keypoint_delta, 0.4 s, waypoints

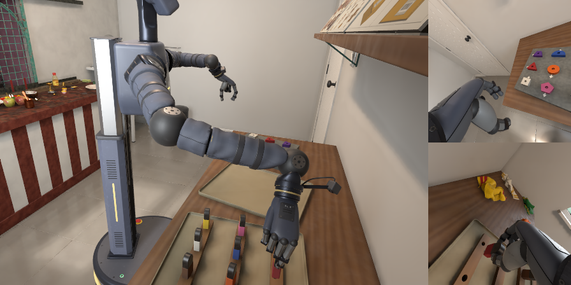R 178 485 486, -11 99 2, -20 0 -98, 12, tips 15 28 124, 15 66 125, 7 44 65, -10 41 58, -21 40 53. L 95 355 1494, 0 100 0, -90 0 -44, 51, tips 15 -13 124, 24 -79 125, 6 -80 125, -10 -40 66, -21 -39 60. Base. Camera 597, 2 39 92, 100 -5 0

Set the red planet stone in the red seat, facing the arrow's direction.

R489464589487499473512500497t501515495i502485495m500501498r499501498l500501499 L500500500496500497504500501t500499500i500500500r500500499l500500500 B500500500
